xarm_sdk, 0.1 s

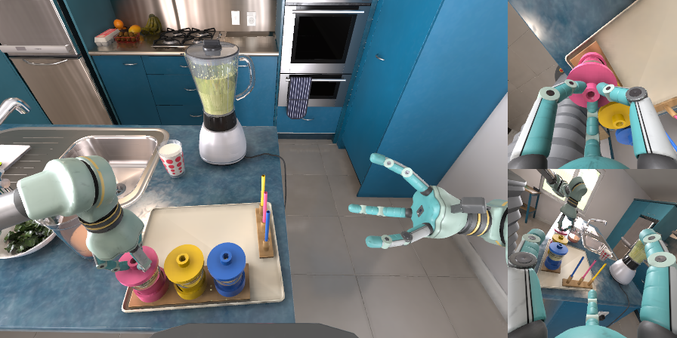R 392 -210 292, 21 98 0, 98 -21 0, 142, tips 0 -82 146, 71 41 147, -71 41 146. L 351 252 149, 0 0 -100, 100 -1 0, 18, tips 0 15 145, 16 -9 145, -15 -8 145. Base. Head 0 43. Camera 108 0 643, 73 0 -68, 0 -100 0
right.set_servo_cartesian([392.4, -210.3, 292.4, 11.2, -89.7, -113.1])
right.set_gripper_position(850)
right.move_thumb(0.0, -82.0, 146.5)
right.move_index(71.0, 40.8, 146.7)
right.move_middle(-70.8, 41.1, 146.4)
left.set_servo_cartesian([351.0, 252.3, 148.7, 179.9, 0.0, 89.5])
left.set_gripper_position(105)
left.move_thumb(0.0, 15.5, 144.6)
left.move_index(15.8, -8.9, 145.2)
left.move_middle(-14.7, -8.3, 144.9)
base.move(0.0, 0.0, 0.0)
head.move(0.0, 43.0)

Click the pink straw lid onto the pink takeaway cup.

right.set_servo_cartesian([392.7, -210.3, 292.3, 13.6, -89.7, -115.5])
right.move_thumb(0.0, -81.5, 146.6)
right.move_index(71.3, 41.1, 146.7)
right.move_middle(-70.6, 41.1, 146.1)
left.set_servo_cartesian([351.1, 252.2, 140.4, 179.9, -0.1, 89.4])
left.set_gripper_position(15)
left.move_thumb(0.0, -7.0, 131.4)
left.move_index(-15.1, 8.9, 122.5)
left.move_middle(15.0, 7.3, 123.8)
base.move(0.1, 0.1, 0.0)
